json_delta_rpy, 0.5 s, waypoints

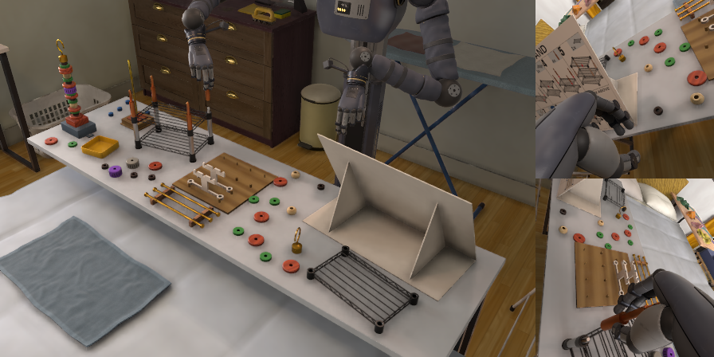R 487 -359 243, 0 -1 -100, 69 72 0, 9, tips 15 34 124, 24 58 125, 6 59 125, -10 43 57, -22 41 52. L 420 120 176, 0 0 -100, -99 -17 0, 28, tips 15 -25 124, 24 -68 125, 6 -68 125, -10 -40 66, -21 -39 60. Base. Camera 1816 621 982, -72 -40 -57, -49 87 0

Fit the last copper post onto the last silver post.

{"right": {"position": {"x": -19.4, "y": -14.3, "z": -28.0}, "rotation": {"roll": 0.5, "pitch": 0.2, "yaw": 4.5}, "grip": 0.00, "thumb": {"thumb_x": 0.9, "thumb_y": 10.4, "thumb_z": -3.0}, "index": {"index_x": -1.0, "index_y": -4.8, "index_z": -1.8}, "middle": {"middle_x": -0.1, "middle_y": -4.4, "middle_z": -2.0}, "ring": {"ring_x": 0.0, "ring_y": 0.8, "ring_z": -0.9}, "little": {"little_x": 0.4, "little_y": -0.2, "little_z": -0.5}}, "left": {"position": {"x": 0.4, "y": -0.3, "z": -0.3}, "rotation": {"roll": 0.0, "pitch": 0.1, "yaw": 0.3}, "grip": 0.28, "thumb": {"thumb_x": -0.7, "thumb_y": -0.1, "thumb_z": 0.1}, "middle": {"middle_x": 0.2, "middle_y": 0.0, "middle_z": -0.2}, "ring": {"ring_x": 0.0, "ring_y": 0.0, "ring_z": -0.1}, "little": {"little_x": -0.5, "little_y": 0.2, "little_z": -0.6}}}
